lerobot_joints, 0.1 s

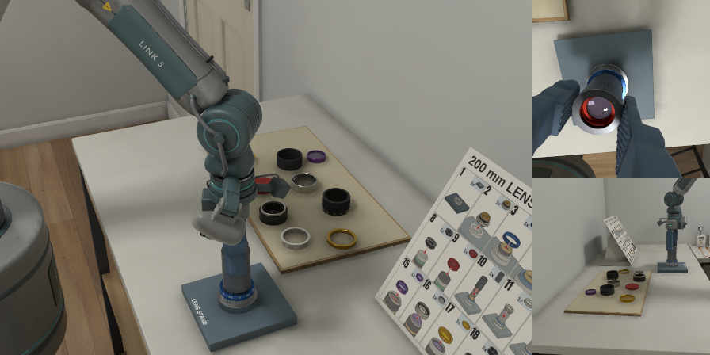R joints 38 27 110 0 43 164, 430 -311 114, 0 0 -100, -38 -93 0, 44. Torso joints 163. Base. Camera 172 -1038 757, 33 78 -53, 92 -40 0
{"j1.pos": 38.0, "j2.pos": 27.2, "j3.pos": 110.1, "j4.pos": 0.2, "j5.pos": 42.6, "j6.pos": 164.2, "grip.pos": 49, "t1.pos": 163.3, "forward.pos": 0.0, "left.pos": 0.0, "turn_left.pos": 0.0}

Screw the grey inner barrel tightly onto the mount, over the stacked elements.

{"j1.pos": 38.1, "j2.pos": 27.4, "j3.pos": 109.8, "j4.pos": 0.5, "j5.pos": 43.2, "j6.pos": 163.8, "grip.pos": 60, "t1.pos": 163.3, "forward.pos": 0.2, "left.pos": -0.1, "turn_left.pos": 0.0}
